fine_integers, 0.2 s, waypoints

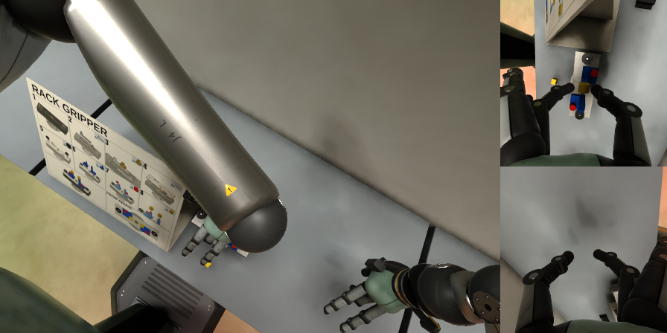R 403 -418 1002, -1 0 -100, -96 27 1, 30, tips 0 -25 145, 23 103 129, 0 23 147, -23 103 129. L 344 -65 1000, -4 25 -97, 100 5 -3, 25, tips 0 21 144, 23 -92 138, 0 -22 147, -23 -89 140. Base. Camera 274 -121 1582, 37 10 -93, 51 -85 11
40273,-41803,100243,18964,-25005,-88,2994,0,-2474,14459,2303,10296,12887,0,2290,14667,-2303,10274,12911,34385,-6464,100021,-20242,-21161,-2196,2516,0,2073,14425,2303,-9173,13793,0,-2212,14658,-2303,-8918,13954,0,0,0

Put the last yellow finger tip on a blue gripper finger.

40270,-41804,100244,18964,-25002,-71,2985,0,-2460,14464,2303,10304,12912,0,2325,14665,-2303,10273,12926,32874,-7003,101343,-18246,-23520,-2189,4074,0,2974,14477,2303,-10073,13093,0,-2884,14633,-2303,-10018,13154,-11,19,3
